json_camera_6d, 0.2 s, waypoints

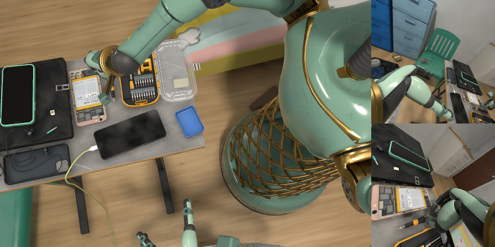R -195 -114 876, 0 31 95, -78 -60 20, 0, tips 15 34 90, 16 44 91, 5 38 54. L -35 166 619, -38 -64 67, 78 -61 -14, 81, tips 13 10 103, 18 -89 104, 3 -89 105. Camera 853, 0 -30 -95
{"right": {"position": [-0.195, -0.114, 0.876], "rotation": [-0.627, 0.740, -0.241, -0.779, -0.595, 0.199], "gripper": 0.000, "thumb": [0.015, 0.034, 0.090], "index": [0.016, 0.044, 0.091], "middle": [0.005, 0.038, 0.054]}, "left": {"position": [-0.035, 0.166, 0.619], "rotation": [-0.499, -0.469, -0.729, 0.780, -0.609, -0.142], "gripper": 0.081, "thumb": [0.013, 0.010, 0.103], "index": [0.018, -0.089, 0.104], "middle": [0.003, -0.089, 0.105]}}

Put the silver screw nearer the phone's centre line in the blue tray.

{"right": {"position": [-0.152, -0.095, 0.871], "rotation": [-0.681, 0.699, -0.221, -0.732, -0.640, 0.232], "gripper": 0.000, "thumb": [0.015, 0.037, 0.089], "index": [0.017, 0.041, 0.089], "middle": [0.005, 0.038, 0.054]}, "left": {"position": [-0.035, 0.166, 0.619], "rotation": [-0.499, -0.469, -0.729, 0.780, -0.610, -0.142], "gripper": 0.081, "thumb": [0.013, 0.010, 0.103], "index": [0.018, -0.089, 0.104], "middle": [0.003, -0.089, 0.105]}}
